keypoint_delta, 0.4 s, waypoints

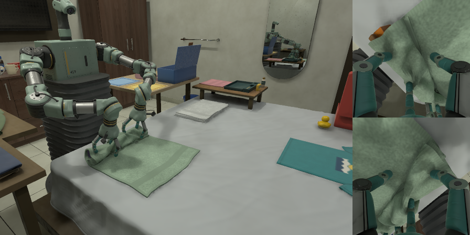R -336 547 955, -22 96 15, -83 -26 49, 90, tips 0 -53 147, 46 27 147, -46 25 147. L -233 534 1128, -26 96 12, 80 29 -52, 92, tips 0 53 147, 47 -26 146, -45 -32 147. Base. Camera 597, 0 37 93, 100 0 0

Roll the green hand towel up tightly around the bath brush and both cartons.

R457464524519490482535524476t500507500i493495499m509496500 L499511498500494515522509493t500499500i500500500m496539496 B500500500
